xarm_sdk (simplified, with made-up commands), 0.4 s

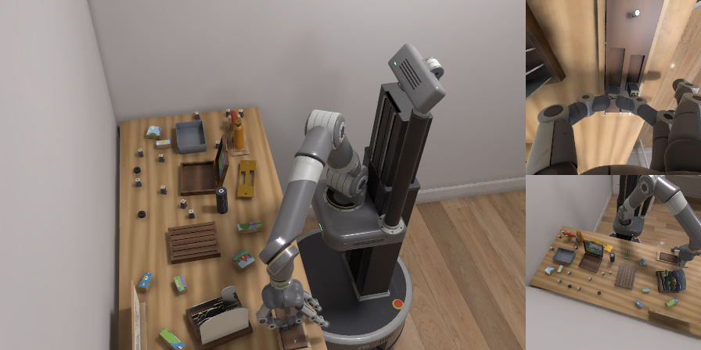R 388 491 49, -6 16 -99, -100 -1 6, 7, tips 0 -17 158, 30 105 171, 0 13 160, -30 110 169. Base. Camera 613 1255 1433, -14 -69 -71, -98 19 1
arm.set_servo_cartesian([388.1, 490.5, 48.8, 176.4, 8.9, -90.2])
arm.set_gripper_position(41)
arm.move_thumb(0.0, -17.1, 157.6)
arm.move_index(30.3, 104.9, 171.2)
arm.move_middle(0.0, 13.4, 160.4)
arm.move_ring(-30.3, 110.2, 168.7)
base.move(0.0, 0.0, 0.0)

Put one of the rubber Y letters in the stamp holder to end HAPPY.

arm.set_servo_cartesian([385.8, 491.1, 46.2, 174.9, 8.8, -90.4])
arm.set_gripper_position(0)
arm.move_thumb(0.0, -15.3, 156.6)
arm.move_index(30.3, 104.8, 171.2)
arm.move_middle(0.0, 8.5, 157.5)
arm.move_ring(-30.3, 114.4, 165.4)
